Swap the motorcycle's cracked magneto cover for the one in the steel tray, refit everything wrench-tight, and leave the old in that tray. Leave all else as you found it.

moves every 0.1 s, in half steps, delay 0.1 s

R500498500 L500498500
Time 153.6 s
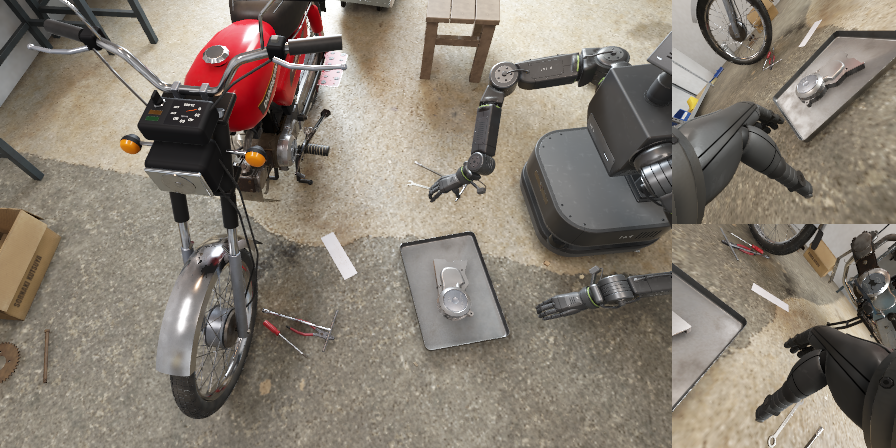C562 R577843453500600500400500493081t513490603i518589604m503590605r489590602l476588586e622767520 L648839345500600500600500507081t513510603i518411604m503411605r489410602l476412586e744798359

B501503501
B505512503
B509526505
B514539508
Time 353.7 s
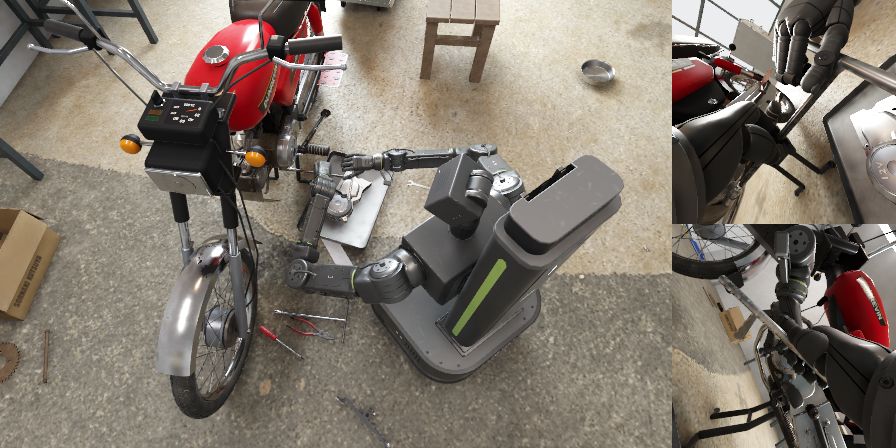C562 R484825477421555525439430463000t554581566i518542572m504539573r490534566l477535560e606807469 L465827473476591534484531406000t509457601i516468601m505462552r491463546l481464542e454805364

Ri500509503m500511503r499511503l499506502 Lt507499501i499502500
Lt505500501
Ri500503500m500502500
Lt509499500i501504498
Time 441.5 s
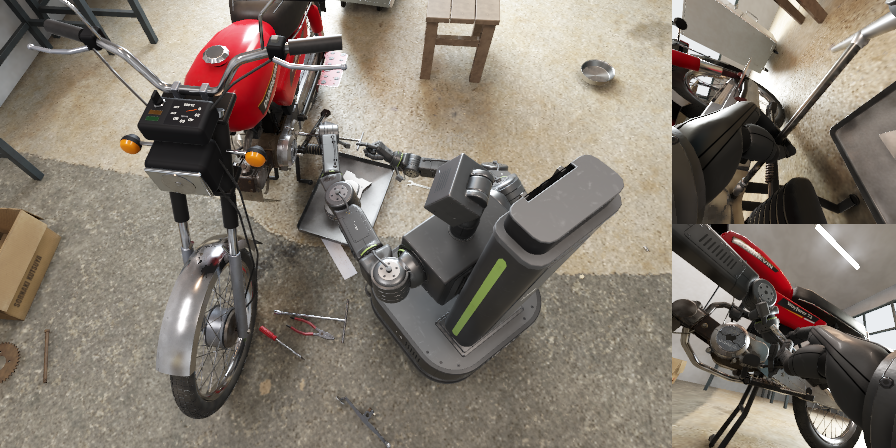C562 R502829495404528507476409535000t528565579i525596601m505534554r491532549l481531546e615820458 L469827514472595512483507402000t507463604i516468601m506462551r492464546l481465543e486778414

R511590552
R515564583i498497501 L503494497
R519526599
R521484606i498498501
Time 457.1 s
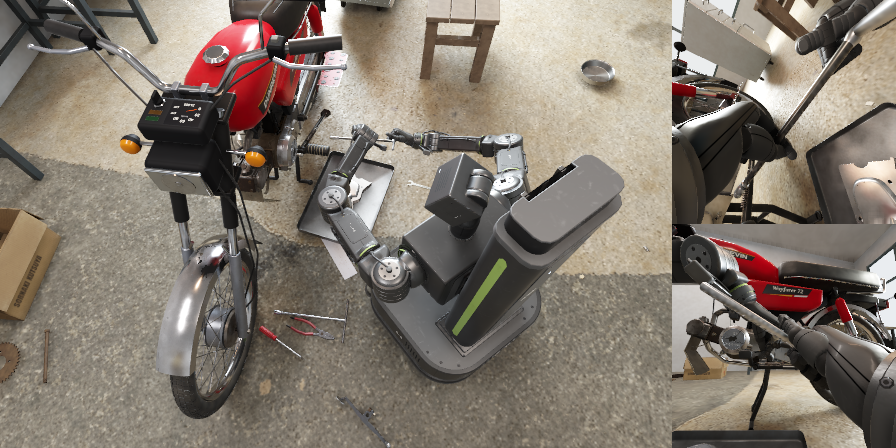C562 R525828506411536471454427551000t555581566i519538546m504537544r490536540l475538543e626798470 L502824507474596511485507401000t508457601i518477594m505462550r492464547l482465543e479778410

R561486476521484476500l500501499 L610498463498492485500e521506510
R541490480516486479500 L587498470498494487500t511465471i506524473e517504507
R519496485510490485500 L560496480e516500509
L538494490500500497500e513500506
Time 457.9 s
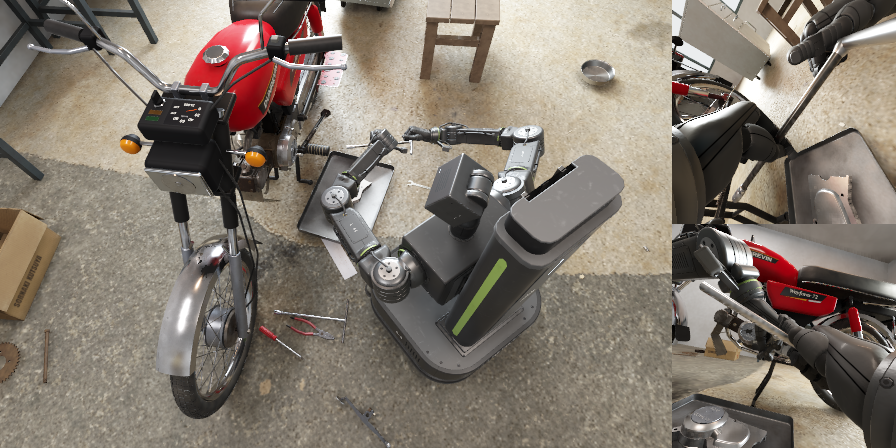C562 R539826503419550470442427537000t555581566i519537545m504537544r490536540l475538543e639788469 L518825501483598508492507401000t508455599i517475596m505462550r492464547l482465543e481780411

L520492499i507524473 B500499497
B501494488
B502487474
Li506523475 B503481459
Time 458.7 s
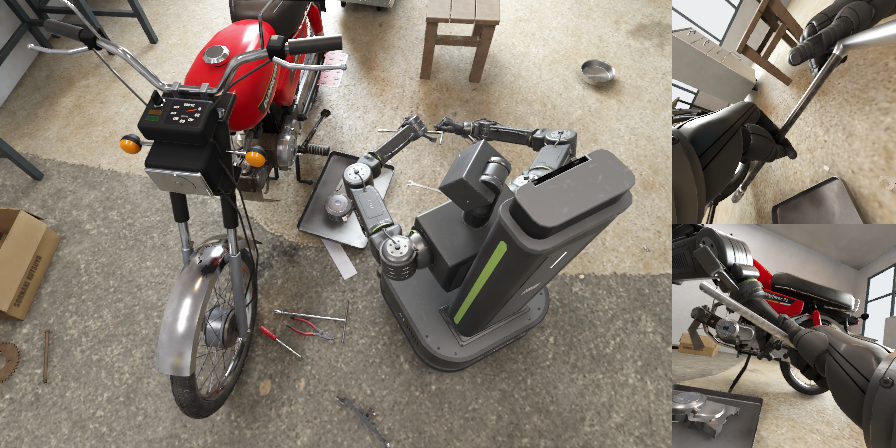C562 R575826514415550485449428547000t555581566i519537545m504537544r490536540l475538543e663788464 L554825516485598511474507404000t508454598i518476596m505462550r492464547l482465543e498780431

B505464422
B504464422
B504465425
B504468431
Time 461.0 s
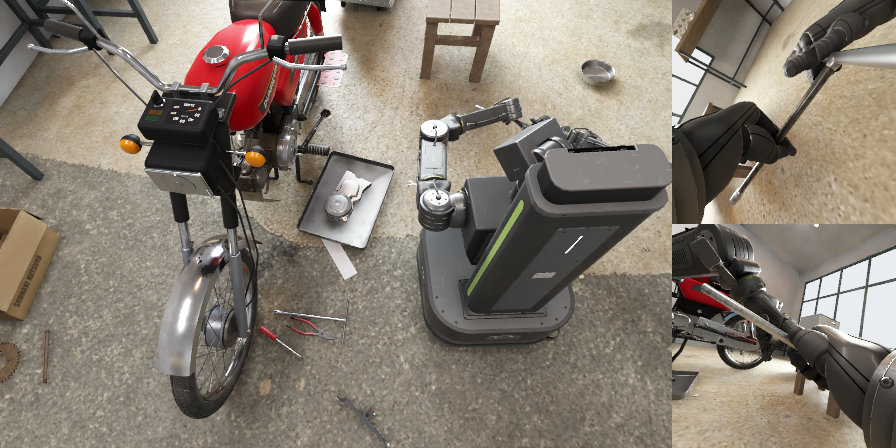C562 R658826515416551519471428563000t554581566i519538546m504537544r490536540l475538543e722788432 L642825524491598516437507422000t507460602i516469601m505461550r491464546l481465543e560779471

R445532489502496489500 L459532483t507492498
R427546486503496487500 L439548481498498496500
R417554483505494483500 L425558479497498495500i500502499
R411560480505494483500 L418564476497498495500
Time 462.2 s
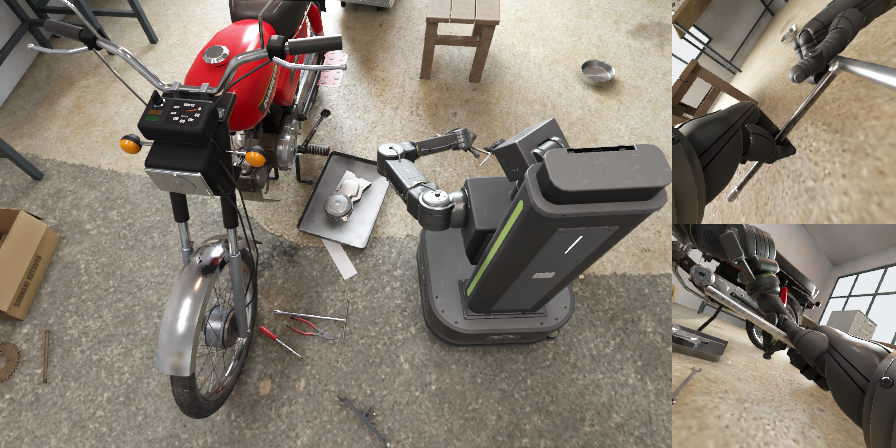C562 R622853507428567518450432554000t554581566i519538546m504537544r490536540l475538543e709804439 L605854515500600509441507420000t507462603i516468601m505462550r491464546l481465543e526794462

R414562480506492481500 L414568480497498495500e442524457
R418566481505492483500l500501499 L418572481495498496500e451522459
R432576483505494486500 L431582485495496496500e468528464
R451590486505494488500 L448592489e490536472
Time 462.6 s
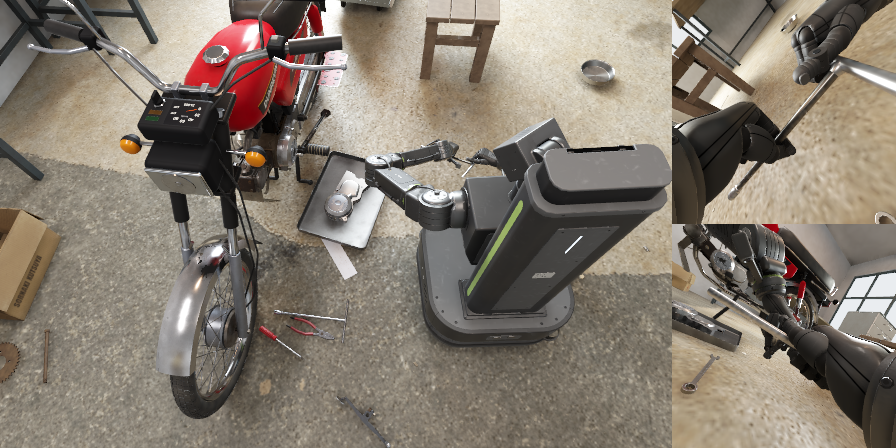C562 R609864504434573518442435549000t554581566i519539547m504537545r490536540l476538543e700811442 L591866511503600507442507419000t507462603i516468601m505462550r491464546l481465543e515798455

R470592492505496491500 L468594494e509540481
R486582495504496493500i501502499 L483582498
R496556499 L493558499
R500530500l499501499
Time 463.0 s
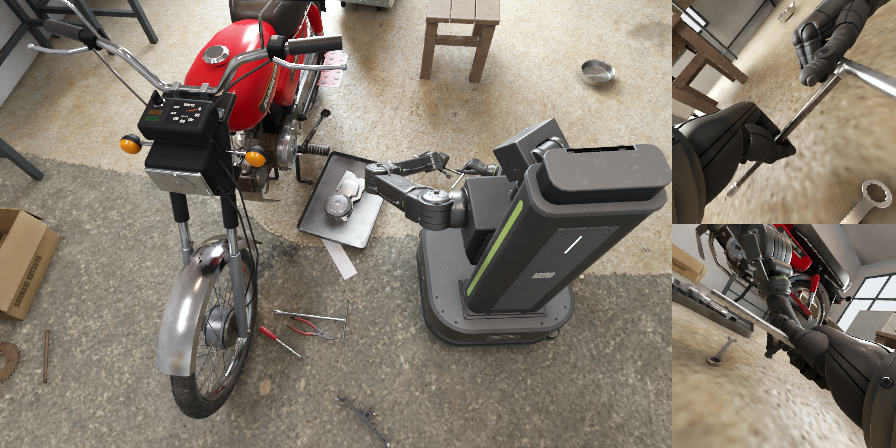C562 R604877503436575518438436546000t554581567i519539547m504538545r490536540l476537543e690819443 L585880510504600506443507418000t507462604i516468601m505462550r491464546l481465543e515804451

hold
R500502500
hold
Rl500501499
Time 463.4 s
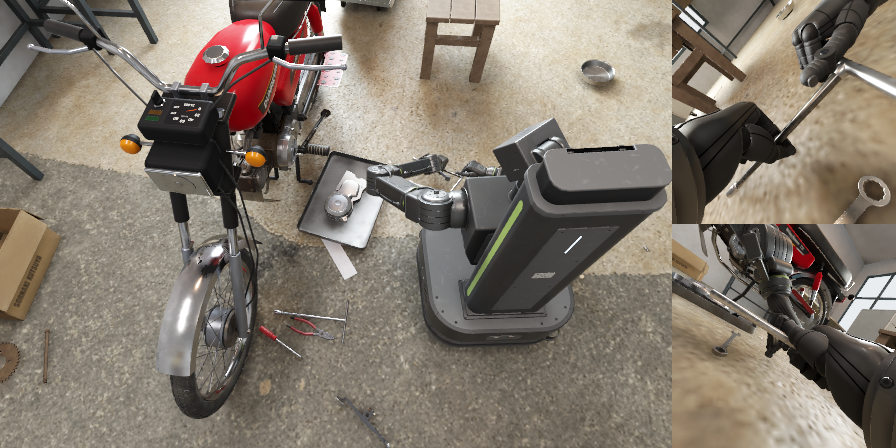C562 R604881503437576518437437546000t554581567i520539547m504538545r490536540l475537543e687820443 L585884510504600506443507418000t507462604i516468601m505462550r491464546l481465543e516806450

L500498500
hold
Rl500501499
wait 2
Rl500501499
L500498500t509492498i501503498
R502498501 L500498503
Rl500501499
hold
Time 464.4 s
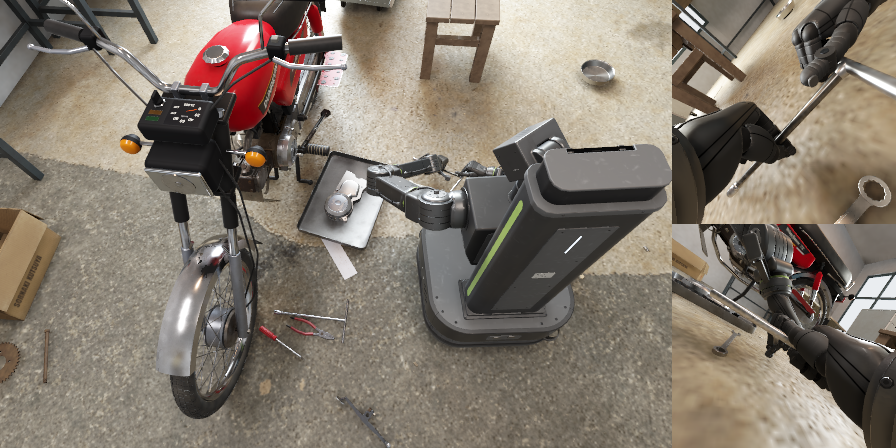C562 R604881503437576518437437546000t554581567i520539547m504538545r490536540l475537542e687820443 L585884511503600506443507418000t507463604i516468601m505462550r491464546l481465543e516807450

L500498500
Rl500501499
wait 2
L498500499
L498504499
L500506500
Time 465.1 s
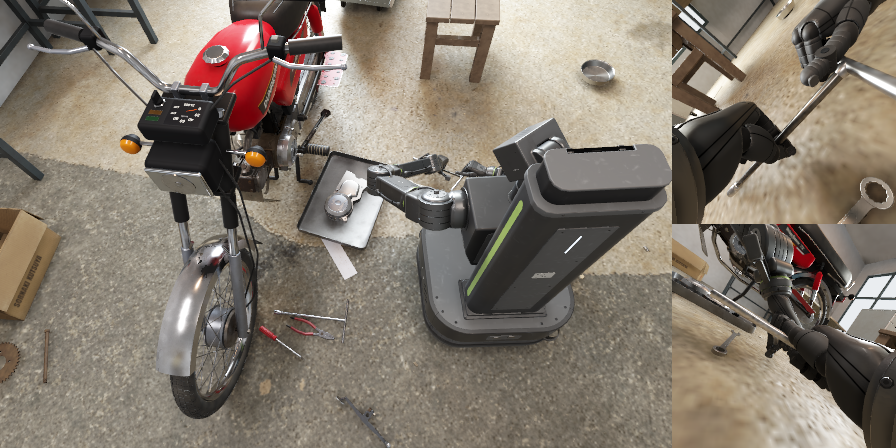C562 R604881503437576518437437546000t554581567i520539547m504538545r490536540l476537541e687820443 L585884511503600506443507418000t507463604i516468601m505462550r491464546l481465543e517807451

L500508500
hold
Rt499501500
Rt496502499
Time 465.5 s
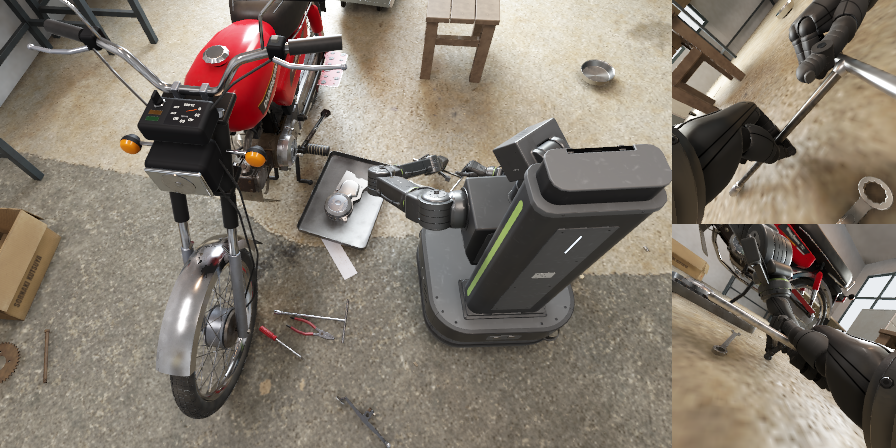C562 R604881503437576518437437546000t554581567i520539547m504538545r490536540l476537541e687820443 L585885511503600506443507418000t507463604i516468601m505462550r491464546l481465543e517807451

hold
hold
Rt496501499 L498500499500498500500t507493498i500499500
Lt505504502i498490504m500500503r500500501
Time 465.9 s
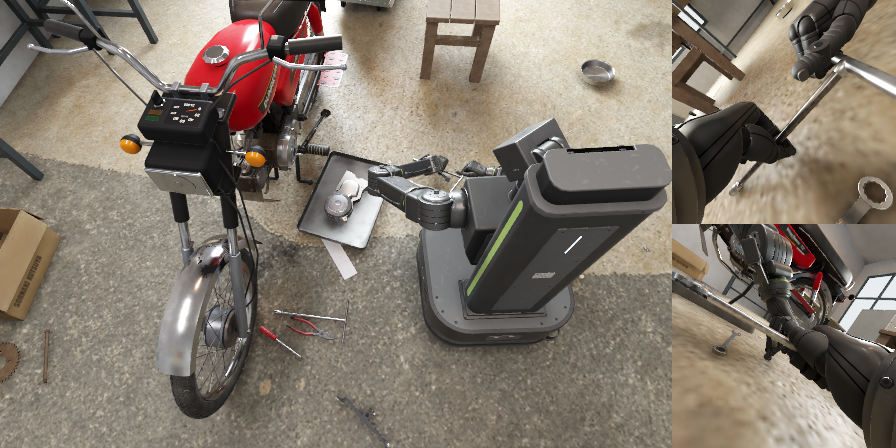C562 R604881503437576518437437546000t550583566i520539547m504538545r490536540l476537541e687820443 L585885511503600506443507418000t507463604i516468601m505462550r491464546l481465543e517807450

Rt497501500 Lt502524503i497466507m500501504r501501503l501500501
Rt498501500 Lt501539501i496447504m500503507l501501503
Ri500503499 Lt505541499i497455501m500503508r500502507l501501503
R500498500500500500500m500503499 Lt504529496i500475497m500501508l501502505
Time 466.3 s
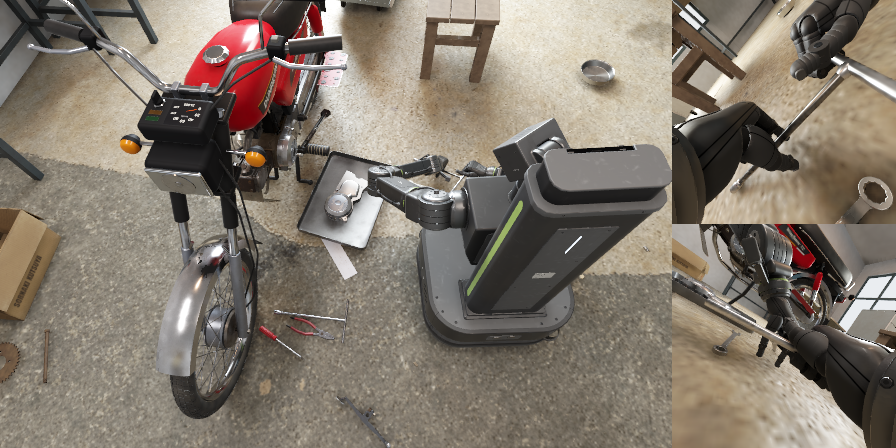C562 R604882503437576518437437546000t546584565i520539547m504538545r490536540l476537541e687820443 L585885511503600506444507417029t508489607i512431608m505464554r492465549l482465545e517808450

Lt504515497i501487496m500499507r500500503l500501503
R500496500 Lm500499507r500500502
Lm500499507l500500501
Lm500499507l501501502
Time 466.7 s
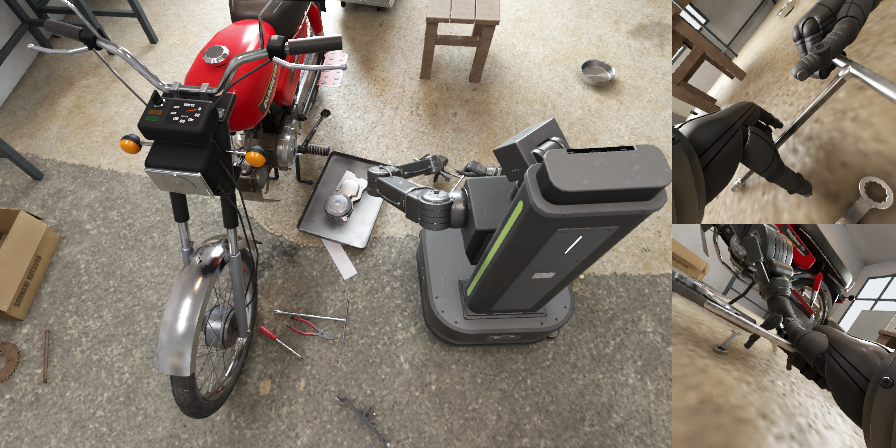C562 R604882503437575518437437545000t546584565i520539547m504538545r490536540l476537541e687820443 L585885511503600506444507417057t513510603i513415605m505465558r492466555l482467548e517807450

Lm500498507r500500501
Lm500497508l500500501
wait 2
L501508498m499498507
Lm499500506
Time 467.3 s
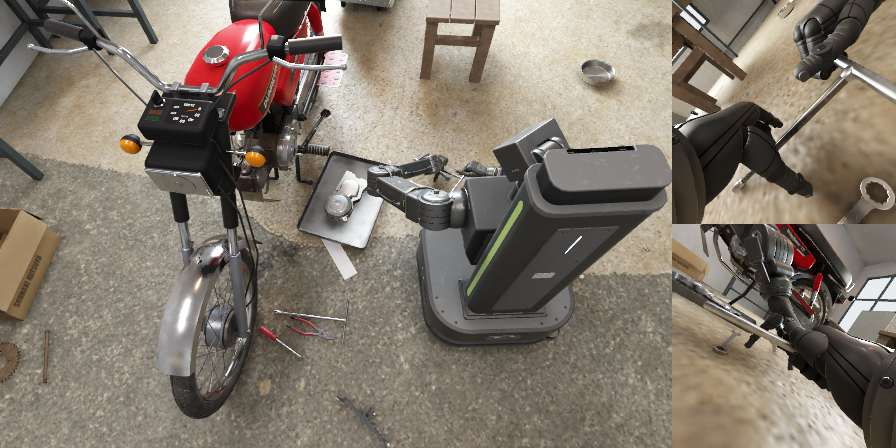C562 R604882503437575518437436545000t546584565i520539547m504538545r490536540l476537541e687820443 L585884511503600506444507417059t513510603i513415605m506462562r492466555l482467550e517807450

Rl499501499 Lm499500505
hold
Lm500501502
hold
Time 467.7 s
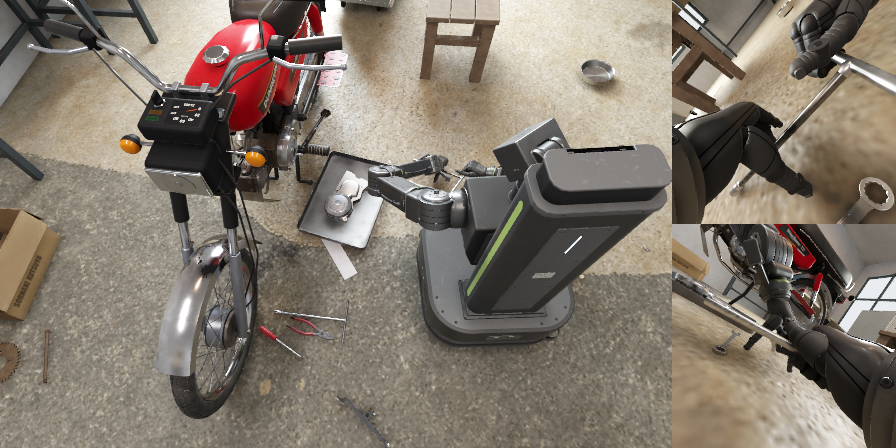C562 R604881503437576518437437545000t546584565i520539547m504538545r490536540l475537541e687820443 L585885511503600506444507417060t513510603i513415605m504461567r492466555l482467550e517807450

Lm500502500
Lm501502499
Lm501502498
hold
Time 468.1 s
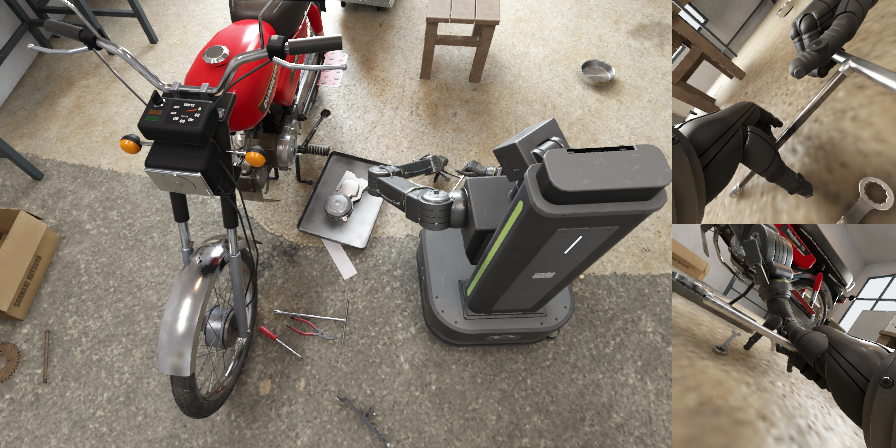C562 R604881503437576518437437545000t546584565i520539547m504538544r490536540l475537541e687820443 L585885511503600506444507417059t513510603i513414605m505462567r492466555l482467550e517807450

Lm500501497
Lm500502498
Lm500502497
Lm500502497
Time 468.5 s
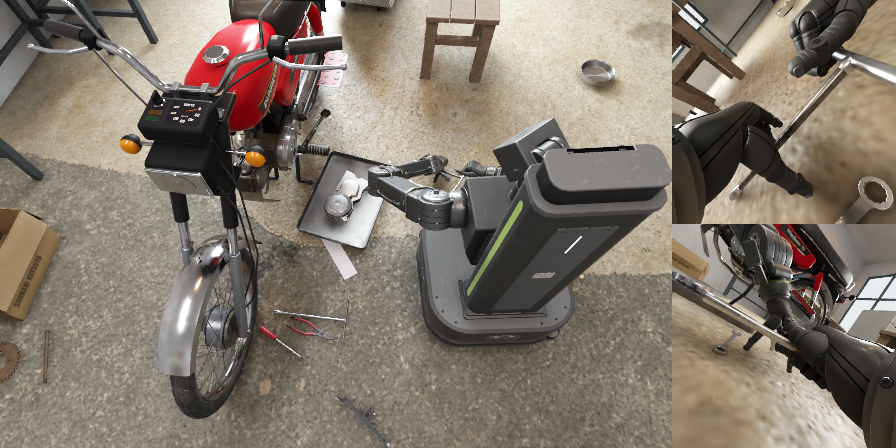C562 R604881503437576518437437545000t546584565i520539547m504538544r490536540l475537541e687820443 L585885511503600506444507417059t513510603i513414605m505463565r492466555l482467550e517808450

Lm500502497
Lm500501497
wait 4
Lm500501500
hold
Lm500500501
hold
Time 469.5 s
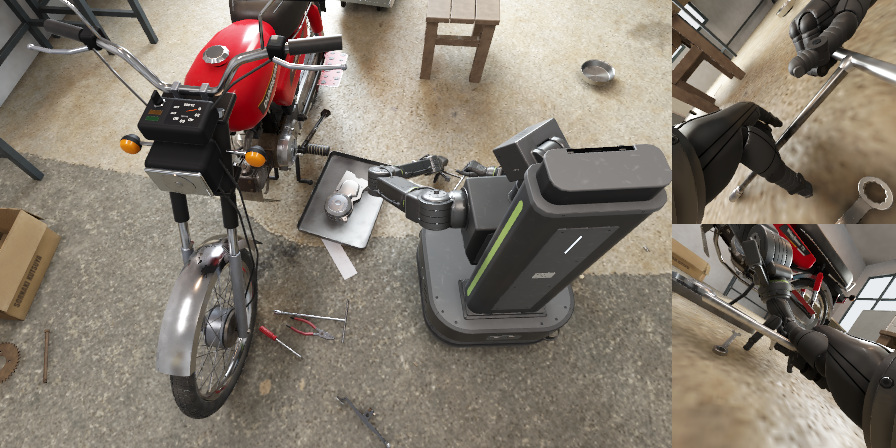C562 R604881503437576518437437545000t546584565i520539546m504538544r490536540l475537541e687820443 L585885511503600506444507417059t513510603i513414605m505464562r492466555l482467550e517808450

hold
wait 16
Lm500500501
hold
hold
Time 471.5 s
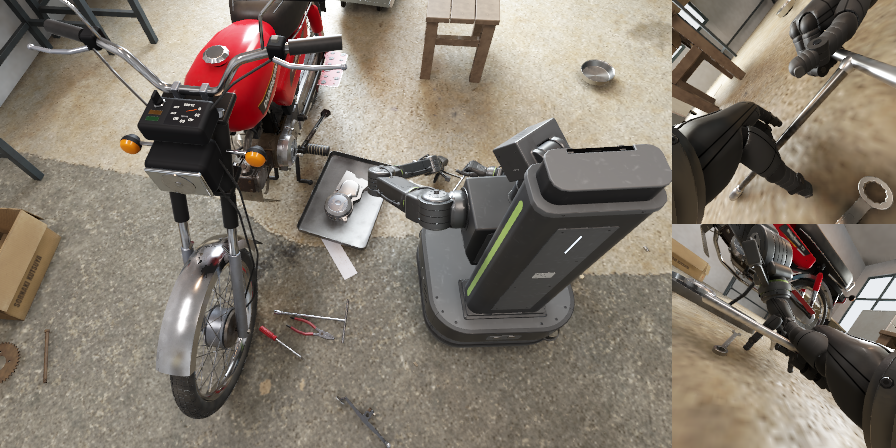C562 R604881503437576518437437545000t546584565i520539546m504538544r490536540l475537541e687820443 L585885511503600506444507417059t513510603i513413604m505464562r492466555l482467550e517808450

hold
hold
hold
hold
hold
Lm500501500
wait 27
Lm500500499
hold
hold
Lm500501500
hold
hold
hold
hold
hold
hold
hold
hold
L501490498t500495501i500502500
L503480497498502499500t500490499i499507500
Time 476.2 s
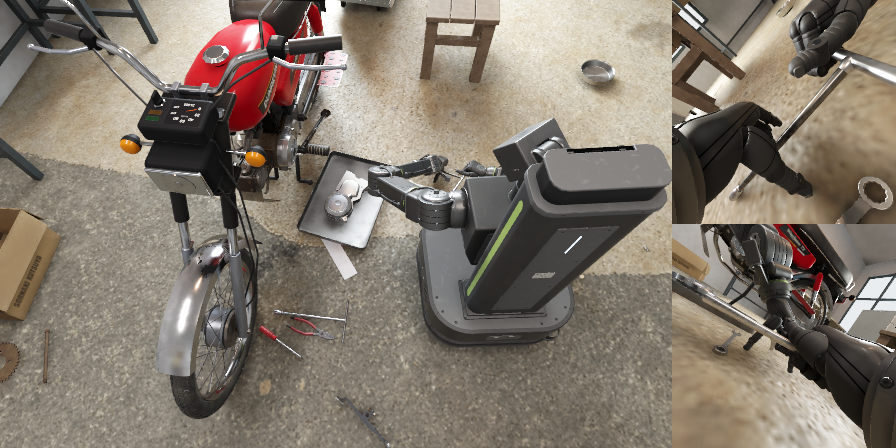C562 R604881503437576518437437545000t546584565i520539546m504538544r490536540l475537541e687820443 L585885511503600506444507417060t513510603i513413604m505463562r492466555l482467550e517808450

L506474490489504491500t500486494i499512492
L514474481480508483500t500486487i500511490
L521478473474512478500t500489488i500510487
Rl500501499 L522482472470512476500t500489492i501509492m500499500
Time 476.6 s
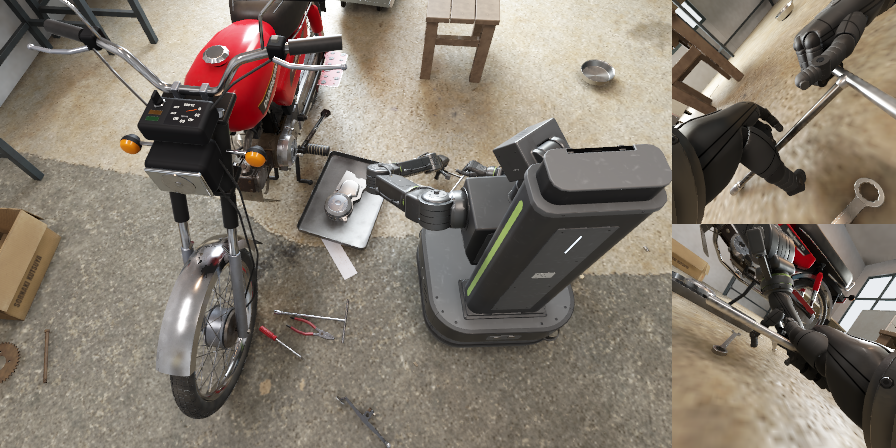C562 R604881503437576518437437545000t546584565i520539547m504538544r490536540l475537541e687820443 L586882509507600501442505418038t513495598i512426599m505464562r492466555l482467550e516804452

L518486473473510479500t501490497i501510496
L514490481479508482500t501489499i501509499e512456529
Rl500501499 L509492489488504489500t501497500i501505500e511472521
Li501505500e508482512
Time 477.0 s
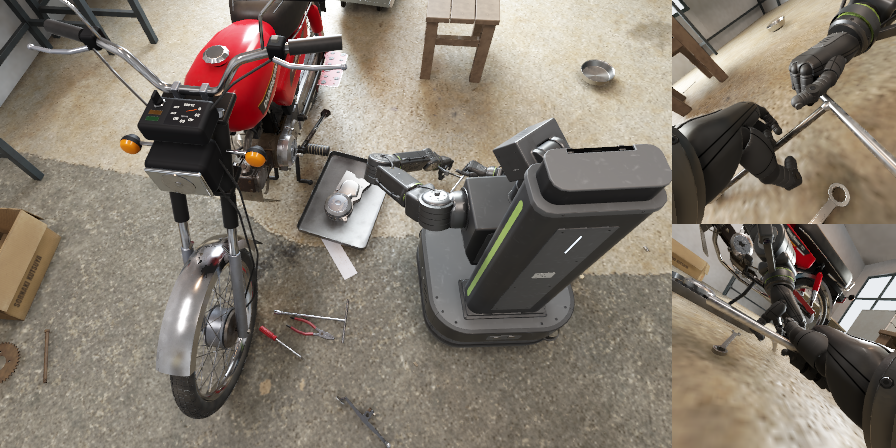C562 R604881503437576518437437545000t546584565i520539547m504538544r490536540l475537541e687820443 L590880504519597485438500422020t514483591i514438592m505463562r492466555l482467550e516797456

Lt500502500
Rl500501499 Lt500499500i500503500
Lt500496500
Li500503500
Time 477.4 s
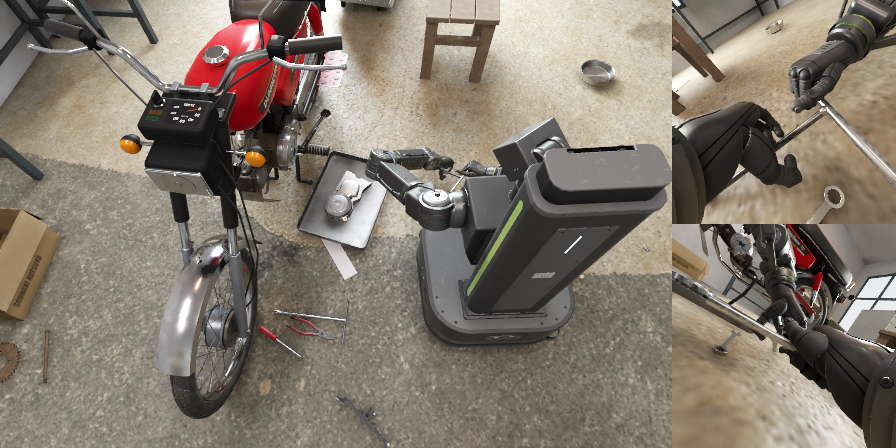C562 R604881503437576518437437545000t546584565i520539547m504538544r490536540l475537541e687820443 L591879504521596482437500422017t514482591i514443592m505463562r492466555l482467550e517795458

Rl500501499 Lt500496500i500505500
Lt500496500
Li500505500
Lt501497500i501505500
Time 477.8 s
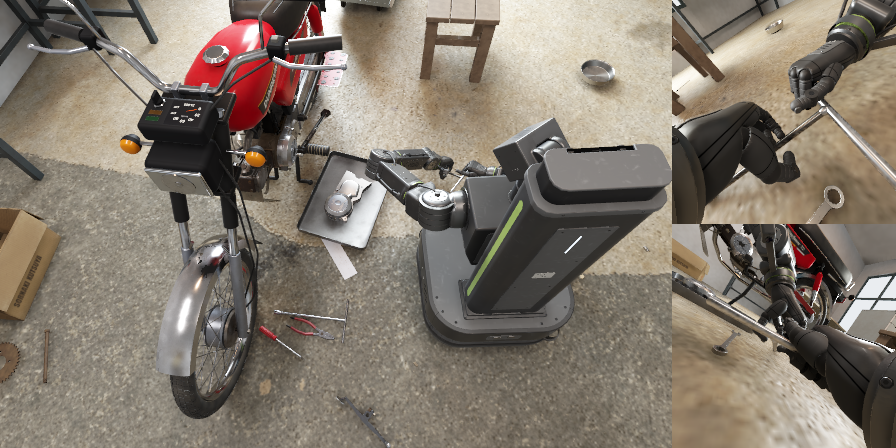C562 R604881503437576518437437545000t546584565i520539547m504538544r490536540l476536540e687820443 L591879504521596482437500422010t514477591i515447592m505463562r492466555l482467550e517795458

Lt501497500i501505500
Lt500497500i500500499
Lt500497499
Lt500497499
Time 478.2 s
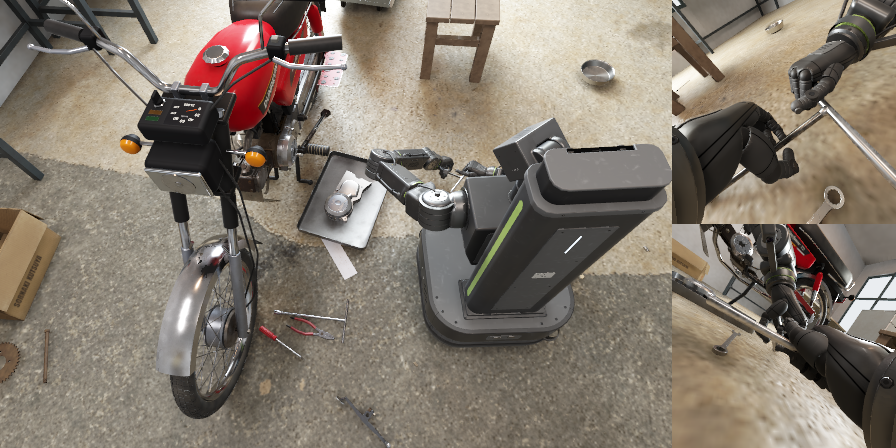C562 R604881503437576518437437545000t546584565i520539547m504538544r490536540l476536540e687820443 L591879504521596482437500422005t515473591i515449592m505463562r492466555l482467550e517795458

Lt500497500
Lt500497500
Lt500497500
Lt500497500
Lt500497500
Lt500497500
Lt500497500
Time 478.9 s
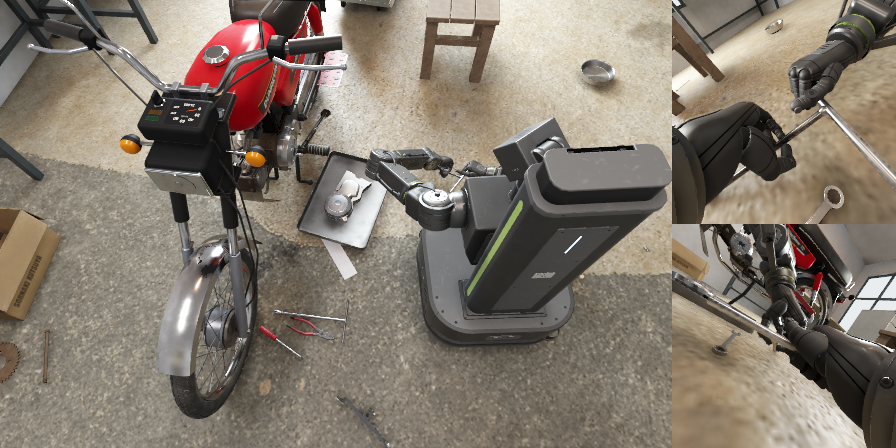C562 R604881503437576518437437545000t546584565i520539547m504538544r490536540l476536540e687820443 L591879504521596482437500422000t515468591i515448592m505463562r492466555l482467550e517795458

Lt500497498i501505498
Lt502487490i503516491m500500498r500500498l501500498
Lt504478481i506523482m500500497
Lt505476479i506524480r500500497
Lt505477482i505523481m500500497l500500498
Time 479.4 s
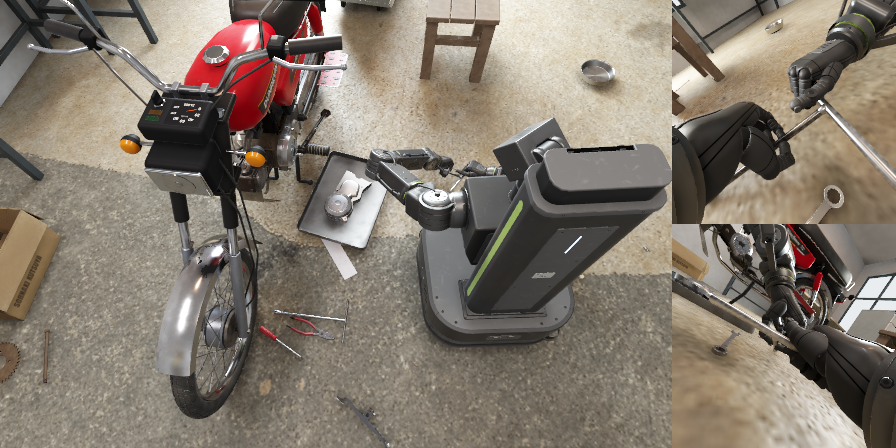C562 R604881503437576518437437546000t546584565i520539547m504538544r490536540l476536540e687820443 L591880504521596482437500422000t515464588i516451590m505463560r492466554l482467549e517795458

Rl499501499 Lt505477482i505521482m500500498r500500498
Lt506476480i506521481m500500498r500500498l500500498
Lt506475478i506522479m500500498r500500498l501500498
Rl500501499 Lt506475477i506523478m500500498r500500498
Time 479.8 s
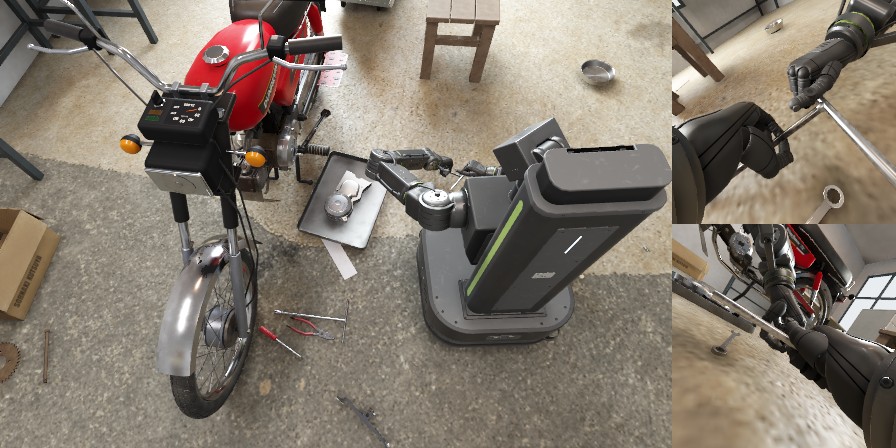C562 R604881503437576518437437546000t546584565i520539547m504538545r490536540l475536540e687820443 L591880504521596482437500422000t515462589i516455591m505462555r492466552l482467546e517795458

Lr500500498l500499498
Lr500500498
Rl500501499 Lt506475476m500501499r500499498
Ll500499499
Lr500499499
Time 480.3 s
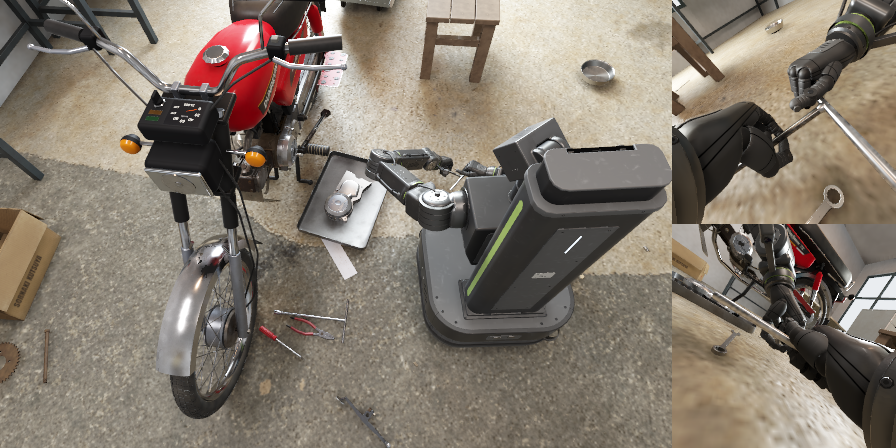C562 R604881503437576518437437546000t546584565i520539547m504538545r490536540l475536539e687820443 L591880504521596482437500422000t515461590i516455591m505462553r492466548l482466544e517795458

Rl500501499 Li507524477l500499499
Lr500499499
L500496500
hold
Rl500501499 Lr499499499
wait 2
Rt501500500i500499498m500500499r500500501l500499502
Rt504498501i499499514m500499517r500497517l500498515
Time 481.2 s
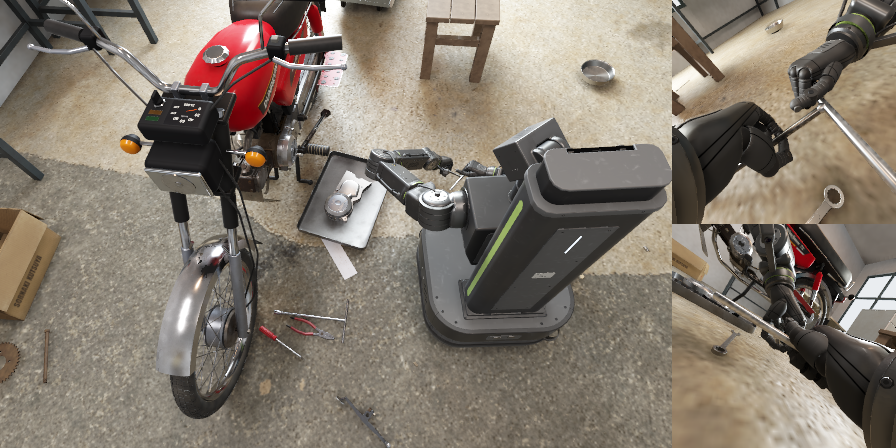C562 R604881503437576518437437546000t546584565i520539547m504538545r490536540l476536538e687820443 L591880504521596482437500422000t514461590i516455591m505462553r491464547l482465543e517795458

Rt507497501i499512533m500512538r500508537l500508531
Rt507497501i500527537m500531544r499531546l498523534
Ri501528527m500531532l497524524
Rt503498501m500522513r499522513l498516509
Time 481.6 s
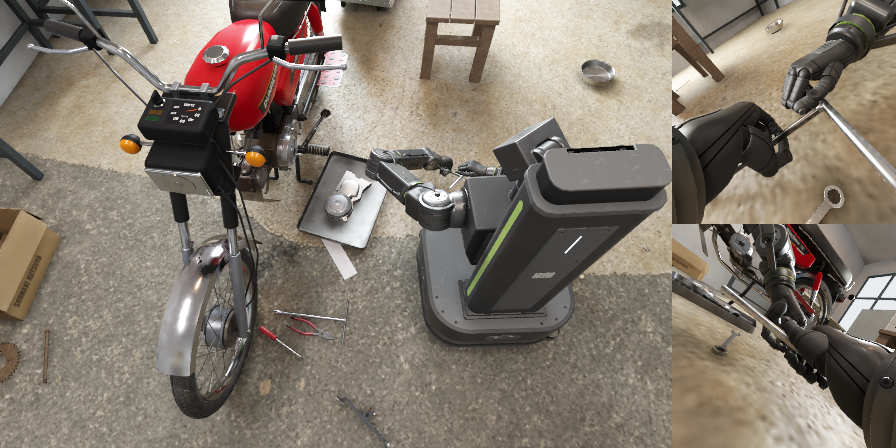C562 R604881503437576518437437546000t550582566i518541570m504539571r491534565l476535560e687820443 L591879504521596482437500422000t514461590i516455591m505462553r491464547l482465543e517795458

Rt503498501i500509503m500511504r499510503l499507502
Rr500504501
hold
hold
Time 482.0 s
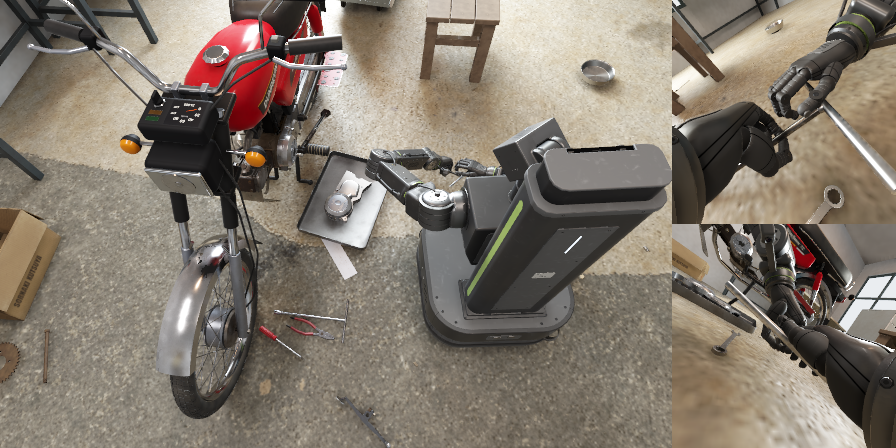C562 R604881503437576518437437546000t555580567i519567588m504569593r489565589l474557576e687820443 L591879504521596482437500422000t514461590i516455591m505462553r491464547l482465543e517795458

hold
hold
R502482501
R505462504t499500500
R521434503
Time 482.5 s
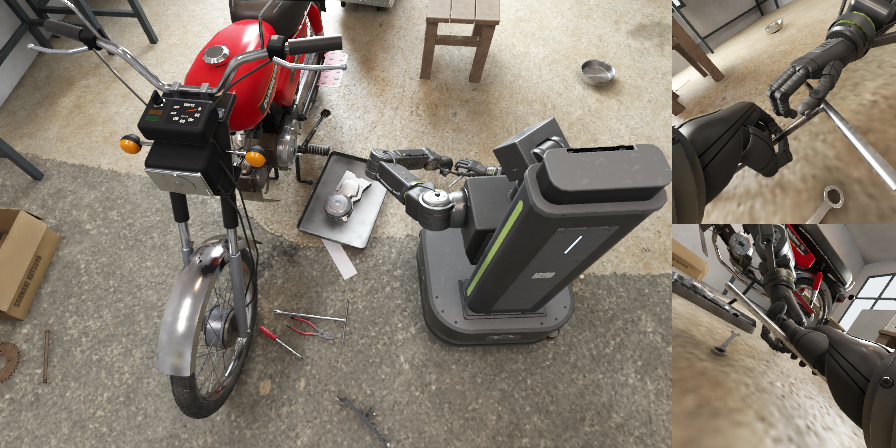C562 R604880503437576518437437546000t555579567i519568588m504570593r489566589l474558576e687820443 L591879504521596482437500422000t514461590i516455591m505462553r491464547l482465543e517795458

R538414496t499501500 L500498497
R548392491 L501506496505500507500
R546382490 L504514495512500513500
R533372492 L507526495518500521500
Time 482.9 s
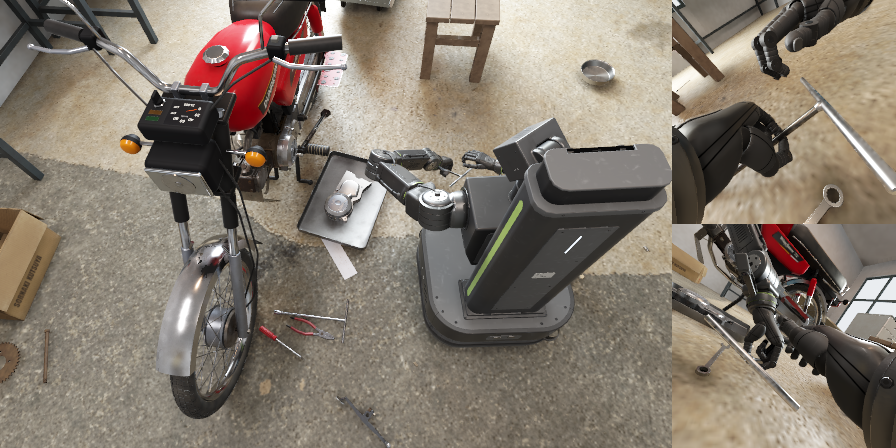C562 R610865502438576518437437546000t555580567i519568588m504570593r489566589l474558576e698812442 L591880503519597483437499422000t514461590i516455591m505462553r491464547l482465543e517795458

R518370495 L507532495524500527500
R505386497 L505534497524500527500
R500410497 L505530497520500523500
R500446500 L504524498514500515500
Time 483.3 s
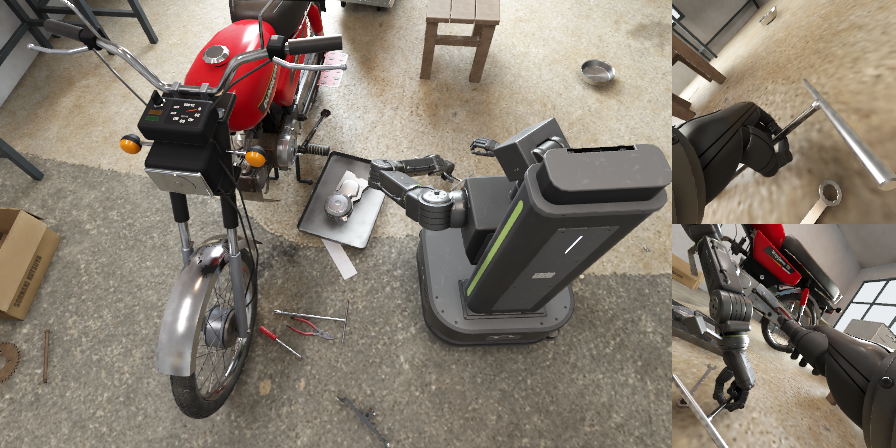C562 R613845502438576518437437546000t554580567i519568588m504570593r489566589l474558576e709800443 L591886503505600495437500422000t514461590i516455591m505462553r491464547l482465543e519803454

L501518498
R500492500 L500514500
L500508500
hold
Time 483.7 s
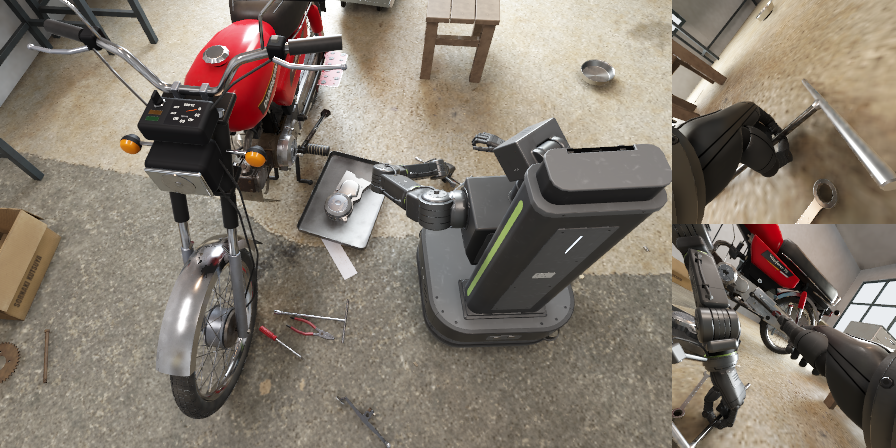C562 R613840502437576518437437546000t554580567i519568588m504570593r489566589l474558576e711795443 L591889503500600500437500422000t514461590i516455591m505462553r491464547l482465543e521807452

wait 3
Lt504483485i504518485m500500502r500500501l500500501
L500498500t501501497i501502496m500501503r500501503l501501503
Lt500516501i499489500m500501508r500502507l501503505
Lt499518502i498487501m500501505r500501504l501502505
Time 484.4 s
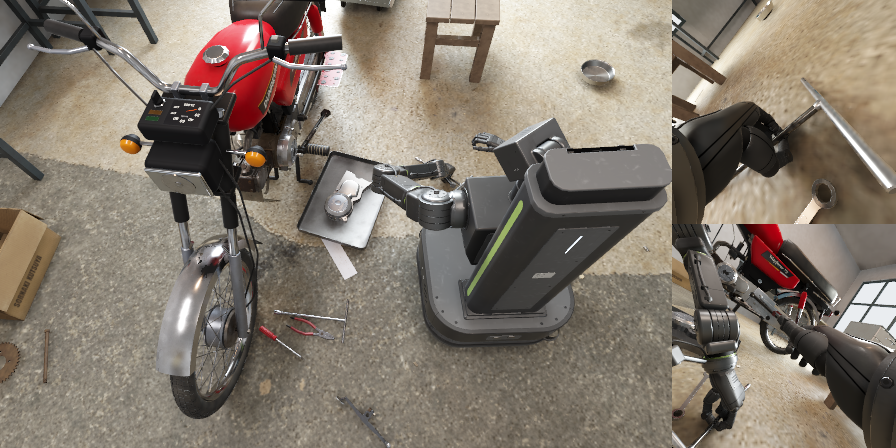C562 R613840502437576518437437546000t554580567i519568588m504570593r489566589l474558576e711795443 L591890503500600500437500422000t515462589i516455591m505463554r491464548l482465544e521808452

Li498489501m500500505l500501504
Lt500507500i499494499m500500504r500500502
Li499498499m500500504
Li500500499m500500502l500500501
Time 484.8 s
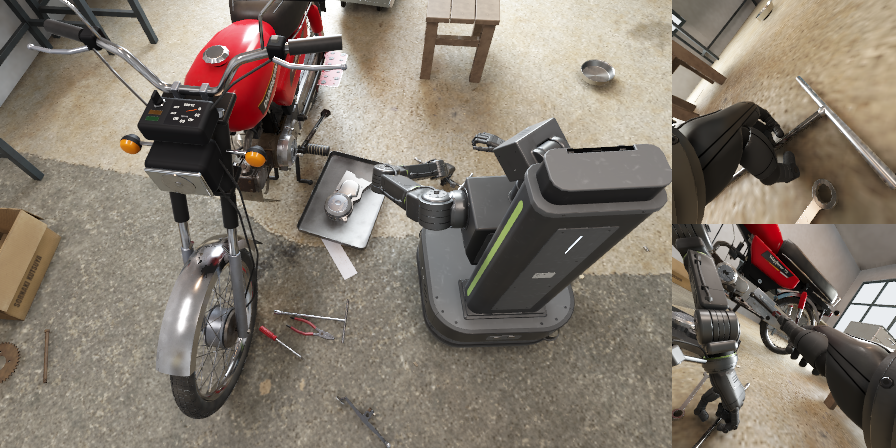C562 R613840502437576518437437546000t554580567i519568588m504570593r489566589l474558576e711795443 L592890503500600500437500422013t514479591i514442592m505463560r491465553l482467549e521808452

Li500502500r500500501
Lr500500501
hold
hold
Lr500501501
hold
L500500500
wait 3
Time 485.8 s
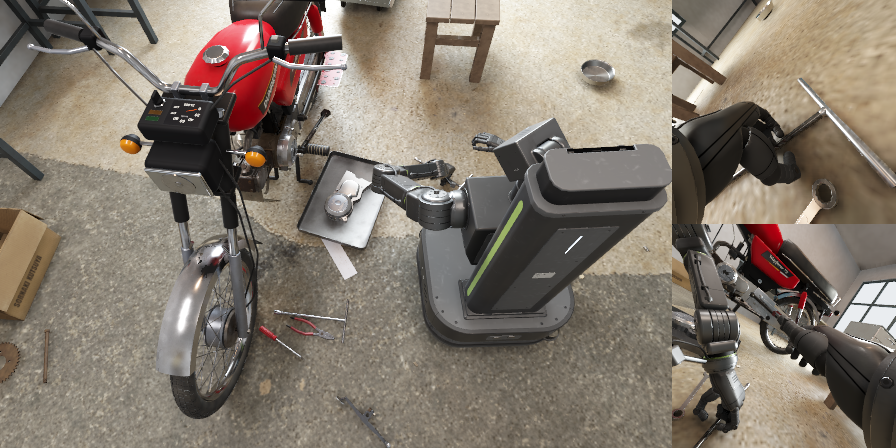C562 R613840502437576518437437546000t554580567i519568588m504570593r489566589l474558576e711795443 L591890503500600500437500422014t514479590i514442591m505464562r491467556l482467550e521808452

L500492500
L500484500
L500470500
L500456500
L500428500e475460513
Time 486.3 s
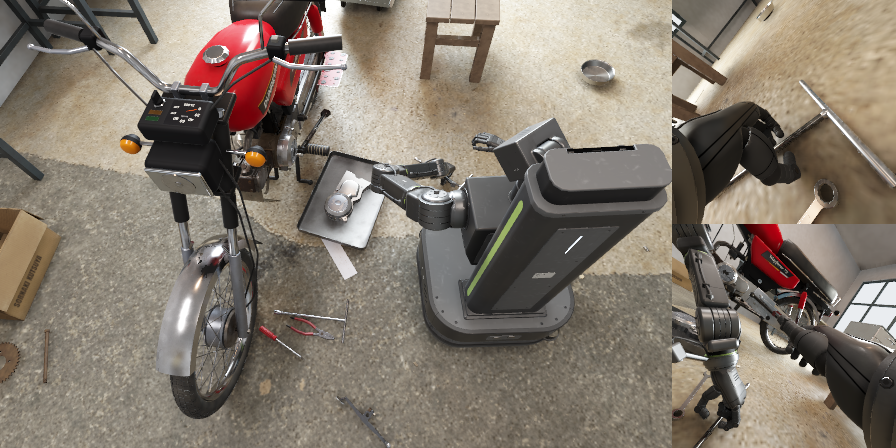C562 R613840502437576518437437546000t554580567i519568588m504570593r489566589l474558576e711795443 L591889503500600500437500422014t514479590i514442591m505464562r491467556l482467550e520807452

L499402502e469446518
L500384500e466436518
L500378500
L500376500
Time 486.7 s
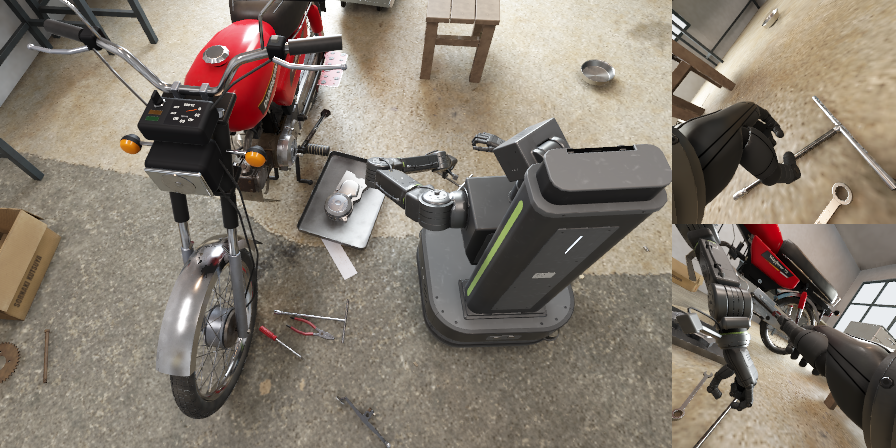C562 R613840502437576518437437546000t554580567i519568588m504570593r489566589l474558576e711796443 L592874503500600500437500422014t514479590i514442591m505464562r491467556l482467550e515799455

L500380500
L500398500499500502500
L500420500
L501452498
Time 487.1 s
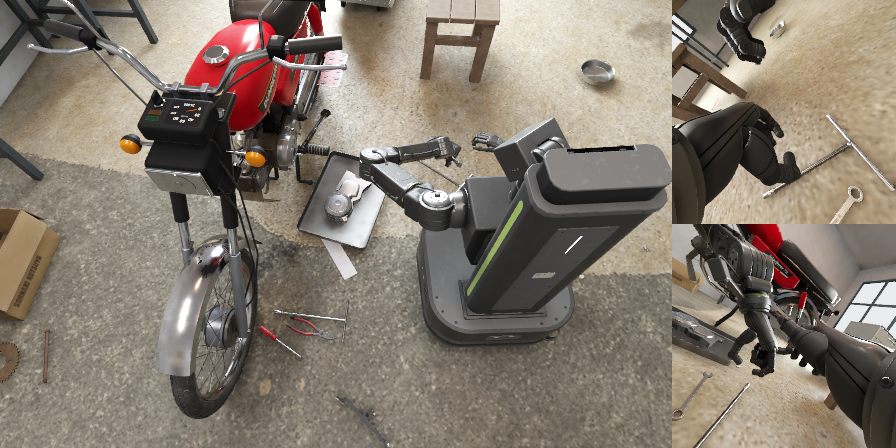C562 R613840502437576518437437546000t554580567i519568588m504570593r489566589l474558576e711796443 L592856503500600500437500422014t514479590i514442591m505464562r491467556l482467550e510789456

hold
hold
L500498500
hold
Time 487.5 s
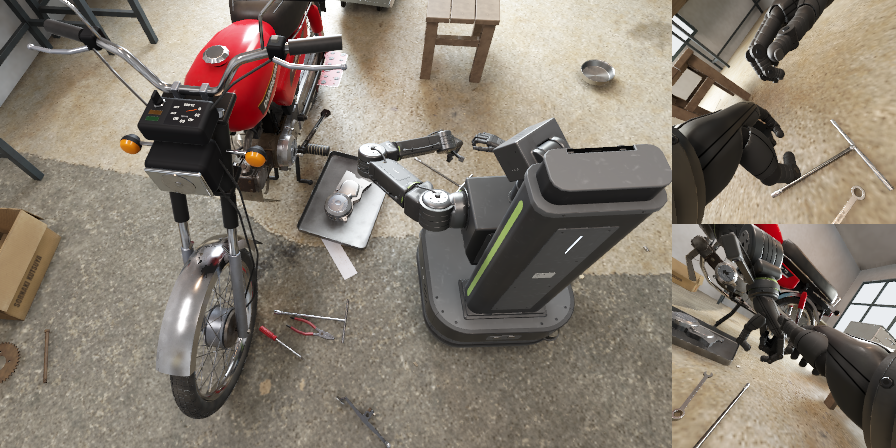C562 R613840502437576518437437546000t554580567i519568588m504570593r489566589l474558576e711796443 L592848503500600499437499422014t514479590i514442591m505464562r491467556l482467550e509786457

hold
B500500502
B501500507
B502501515
B503501524
B505502532
